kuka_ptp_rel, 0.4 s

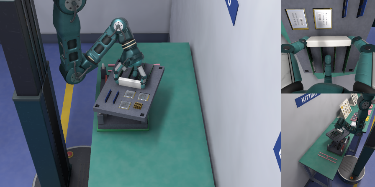R joints -28 -10 143 -45 -113 -131, 303 27 214, 2 -4 -100, -67 74 -4, 85, tips 0 -62 152, 56 32 152, -22 13 148. Torso joints 817. Base. Camera 317 -1189 1351, 1 70 -71, 100 0 1

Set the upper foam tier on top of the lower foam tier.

PTP_REL {A1 -20.39, A2 -3.90, A3 0.86, A4 -1.85, A5 -0.22, A6 6.02}
GRIP(70.2)
